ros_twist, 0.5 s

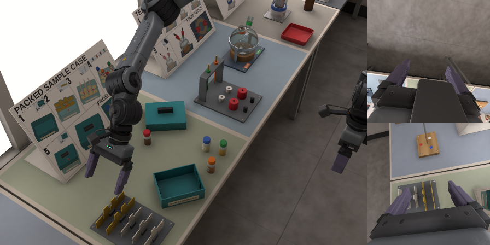R 514 -656 175, 52 -30 -80, -49 -87 0, 94. L 463 -9 261, 0 -1 -100, 86 -51 1, 94. Base. Camera 1167 -409 1112, -69 -3 -73, -4 100 0

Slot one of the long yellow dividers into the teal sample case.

right_twist: {linear: {x: -0.009, y: 0.004, z: -0.044}, angular: {x: 0.00, y: 0.00, z: 0.00}}
right_gripper: {position: 0.054}
left_twist: {linear: {x: 0.000, y: 0.000, z: 0.000}, angular: {x: 0.00, y: 0.00, z: 0.00}}
left_gripper: {position: 0.094}
cmd_vel: {linear: {x: 0.000, y: 0.000}, angular: {z: 0.000}}
